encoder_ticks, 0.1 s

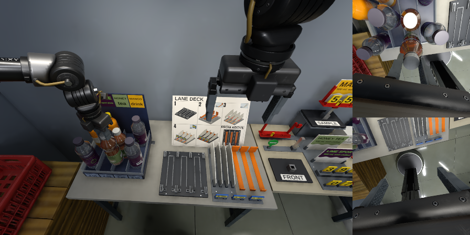R joints 151 17 -116 125 -49 44 -159, 371 -114 537, 0 0 -100, 0 -100 0, 110. L joints 104 41 -117 108 -70 4 133, 500 309 268, 0 0 -100, -38 -92 0, 34. Torso joints 931. Camera 132 3 782, 68 4 -73, 5 -100 0
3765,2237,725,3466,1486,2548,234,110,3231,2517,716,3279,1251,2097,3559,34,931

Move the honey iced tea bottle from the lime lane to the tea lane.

3766,2237,728,3470,1487,2548,239,110,3224,2508,722,3284,1251,2093,3588,28,932
